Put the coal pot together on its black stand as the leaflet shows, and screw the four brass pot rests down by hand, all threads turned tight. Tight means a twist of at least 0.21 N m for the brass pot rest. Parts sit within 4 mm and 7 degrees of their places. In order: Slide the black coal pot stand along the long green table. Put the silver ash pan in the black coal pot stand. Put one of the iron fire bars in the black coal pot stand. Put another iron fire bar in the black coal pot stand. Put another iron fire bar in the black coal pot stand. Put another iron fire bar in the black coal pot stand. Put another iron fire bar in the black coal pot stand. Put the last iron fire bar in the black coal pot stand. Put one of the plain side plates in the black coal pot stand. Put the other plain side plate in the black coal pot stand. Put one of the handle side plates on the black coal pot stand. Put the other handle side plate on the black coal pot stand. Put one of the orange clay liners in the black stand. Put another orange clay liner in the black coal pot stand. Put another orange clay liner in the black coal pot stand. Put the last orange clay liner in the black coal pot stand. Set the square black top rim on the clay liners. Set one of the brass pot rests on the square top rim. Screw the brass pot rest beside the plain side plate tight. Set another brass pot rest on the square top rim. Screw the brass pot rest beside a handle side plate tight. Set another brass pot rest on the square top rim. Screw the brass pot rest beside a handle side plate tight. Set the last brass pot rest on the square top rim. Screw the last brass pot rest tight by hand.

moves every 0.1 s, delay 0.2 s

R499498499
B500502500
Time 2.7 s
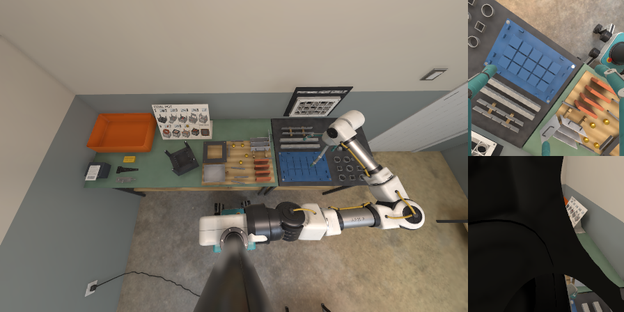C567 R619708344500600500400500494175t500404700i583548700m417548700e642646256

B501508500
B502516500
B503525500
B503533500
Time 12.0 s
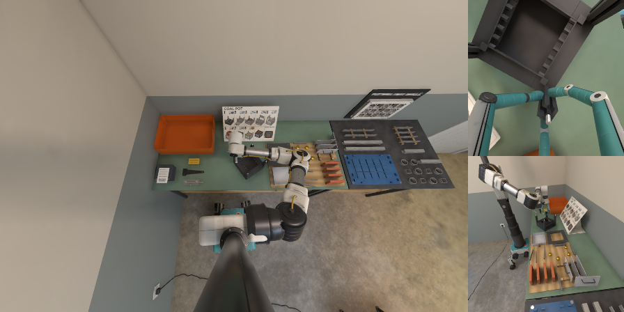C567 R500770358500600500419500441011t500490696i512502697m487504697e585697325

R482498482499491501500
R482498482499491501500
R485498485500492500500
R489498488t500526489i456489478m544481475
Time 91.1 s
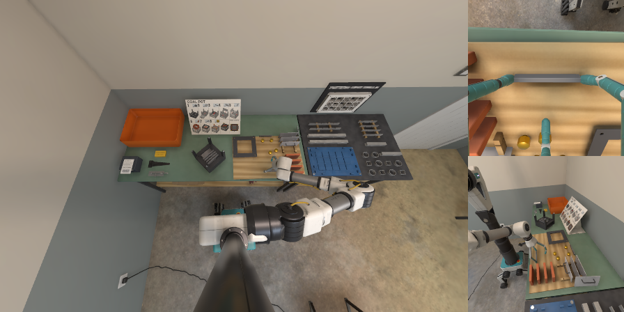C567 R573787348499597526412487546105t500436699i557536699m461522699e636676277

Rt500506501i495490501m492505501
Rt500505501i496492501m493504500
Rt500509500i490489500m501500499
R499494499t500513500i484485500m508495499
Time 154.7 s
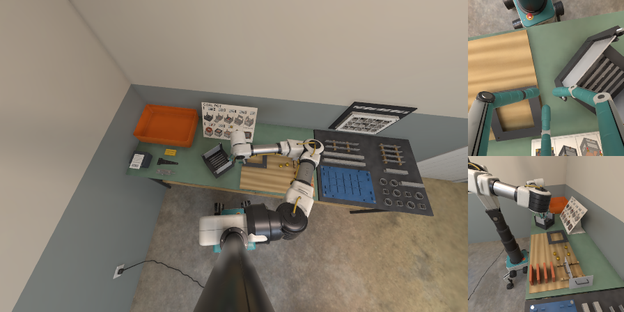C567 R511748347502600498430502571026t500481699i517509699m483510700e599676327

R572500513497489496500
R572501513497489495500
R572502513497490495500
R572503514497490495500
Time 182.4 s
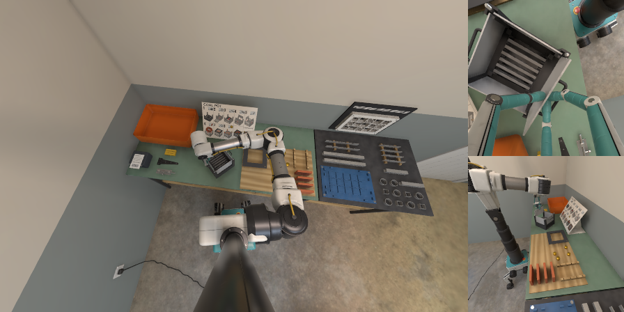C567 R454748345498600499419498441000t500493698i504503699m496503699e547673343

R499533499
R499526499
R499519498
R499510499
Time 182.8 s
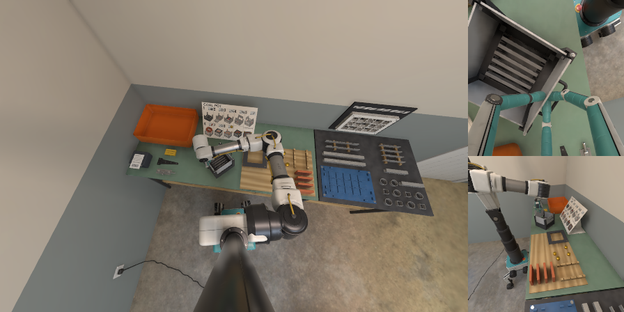C567 R454759345498600499419498441000t500493698i504503699m496503699e547679342

hold
hold
hold
Rt500520491i475484486m525484486
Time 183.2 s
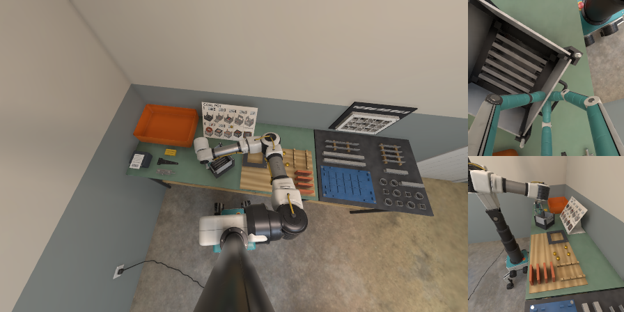C567 R454763345498600499419498441000t500493698i504503699m496503699e546680341

Rt500508496i488492493m511492493
Rt500496500i504501499m496501499
Rt500492501i510505501m490505501
Rt500491502
R499498499t500494501i507503501
R499492499t500499500i502501500
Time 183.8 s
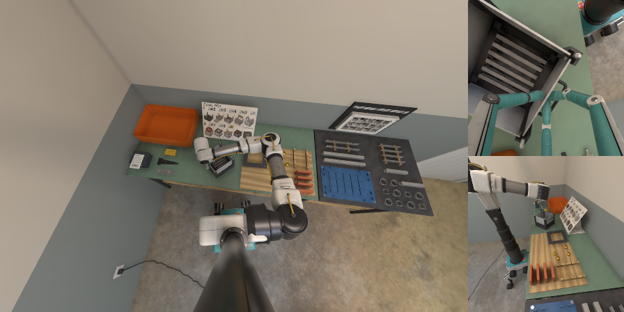C567 R454763345498600499419498441013t500486699i510506699m490506699e547680341

R499485499t500498500i503501500m497501500
R503479501500501500500t500493500i507504500m492504500
R509476505501502500500t500487500i511507500m488507500
R523476514501505501500t500485500i514508500m486508500
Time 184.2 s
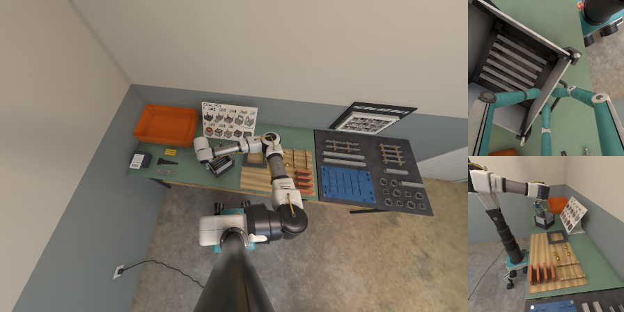C567 R454761345498600499419498441023t500482699i516509699m485509699e547678342

R538478521501508501500t500484500i515508500m486508500
R553482527501511502500t500484500i515508500m486508500e556487498
R562484529501513502500t500484500i514509500m485509500e564487494
R567487529501514502500t500484500i514509500m485509500
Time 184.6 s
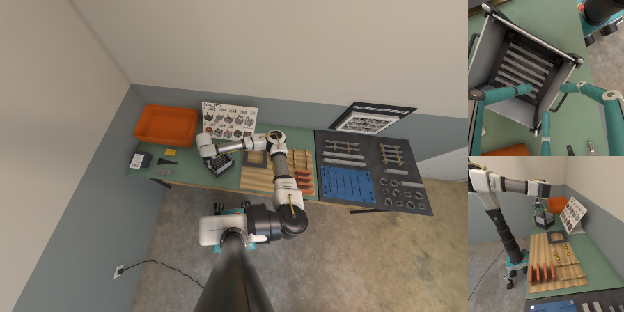C567 R463753350497600500416498446064t500461700i533519700m467519699e559675342

R570489526501515502500t500484500i515509500m485509500
R571491523502516502500t500484500i515508500m486508500
R572491520502516502500t500484500i515508500m486508500
R574493517502515502500t500489500
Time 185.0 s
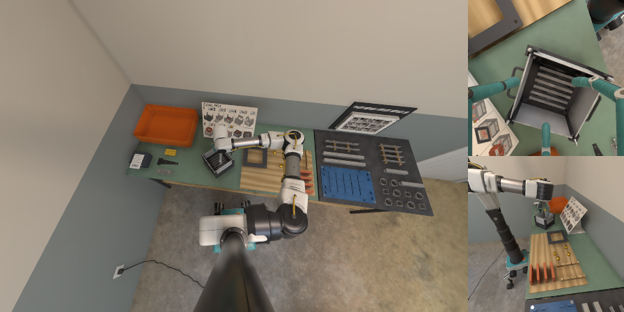C567 R484749360494600502408496460110t500439700i553531700m447531700e581672338

R574494515502515501500e564490467
R575494512502516501500
R575495509503516501500
R575496506503516501500
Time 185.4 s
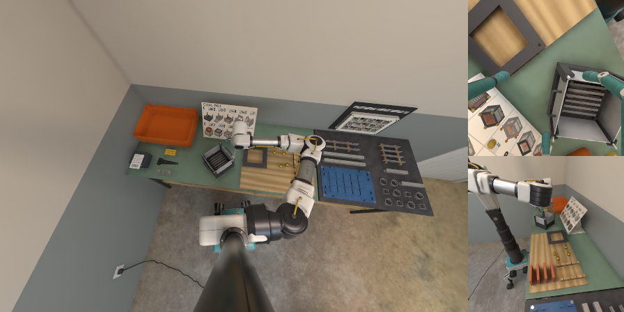C567 R508747366493600506403494476136t500425700i565537700m436537700e601669327

R576497503503516501500
R576497500503516501500
R576498498502516501500
R575498494502516501500
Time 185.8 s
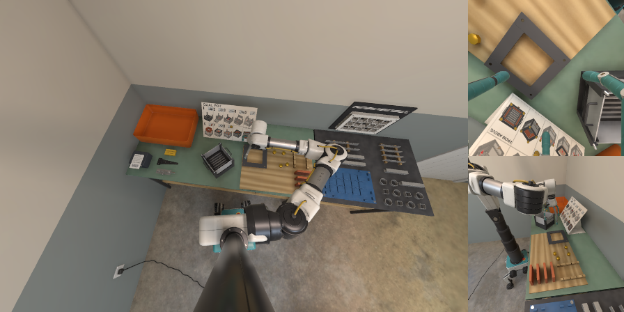C567 R533746369492599511400493494136t500425700i565537700m436537700e619667312

R575499492503516501500e539487442
R575500489503515500500e536483441
R575501487503515500500
R574502484503515500500
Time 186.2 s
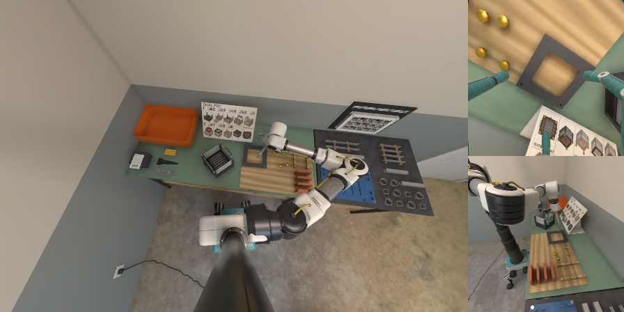C567 R557747367493599515401491512136t500425700i565537700m436537700e631663294

R573502482503516501500
R573504479503515500500
R572505476503515500500
R571507474503515500500
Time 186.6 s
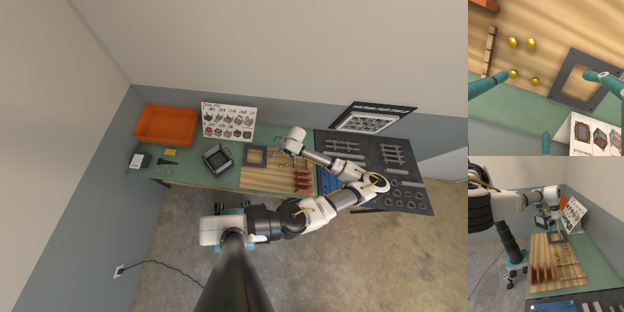C567 R582747363495598519405489529136t500425700i565537700m436537700e639658274

R570509471503515500500
R569511469503514499500
R567514467503514499500
R561518467502512499500
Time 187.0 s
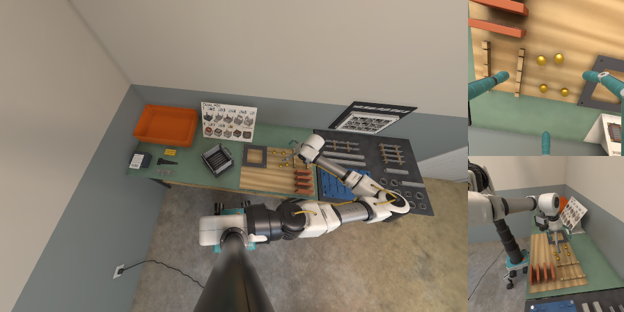C567 R605750355498597523411488544136t500425700i565537700m436537700e642652256

R552521469502511499500
R537522476501508500500
R521519485501505500500
R510512492
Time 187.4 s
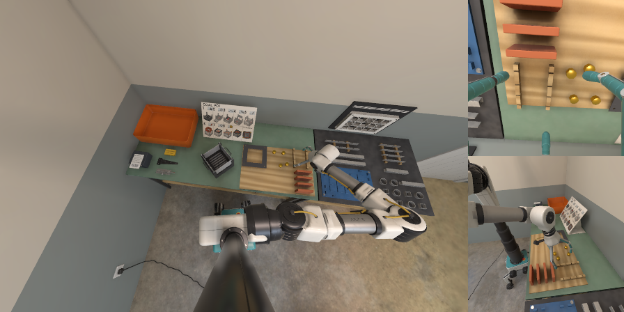C567 R625756345502597525418487555136t500425700i565537700m436537700e642648245

R503506496
hold
hold
hold
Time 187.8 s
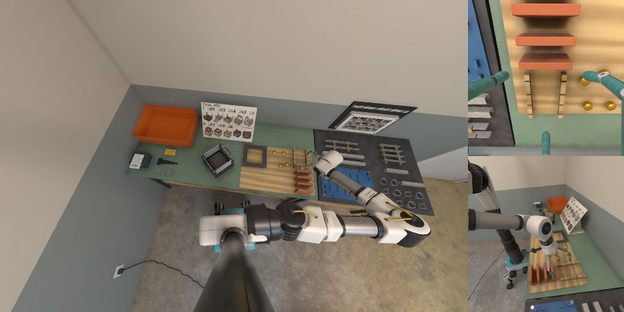C567 R629761343502597526419487558136t500425700i565537700m436537700e642647244

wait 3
R498498500
hold
hold
R498505499
R498513499
R499522499
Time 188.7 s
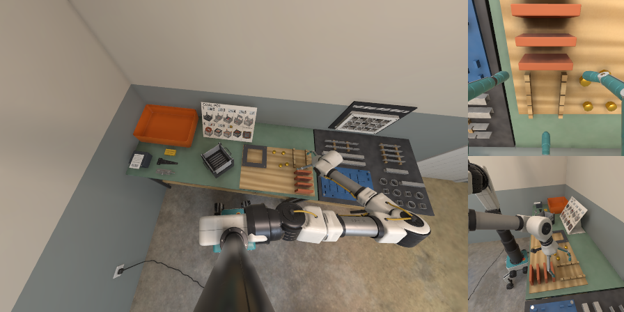C567 R629761343503597526419487558136t500425700i565537700m436537700e642647244

R499527499
R499526500
R498523499
R499514499
